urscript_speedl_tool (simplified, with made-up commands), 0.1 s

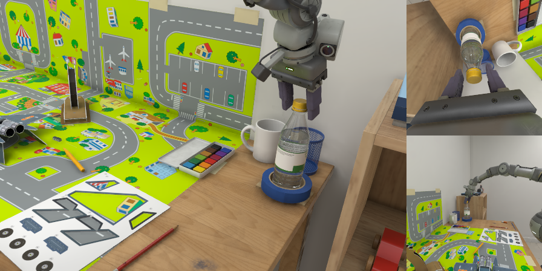R 216 276 716, 26 93 25, -68 -1 73, 52. Camera 483, 2 44 90, 100 -6 0

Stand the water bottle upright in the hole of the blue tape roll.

speedl(in_tool([-0.005, 0.005, -0.134, 0.00, 0.00, 0.00]), a=5)
rq_move(4)
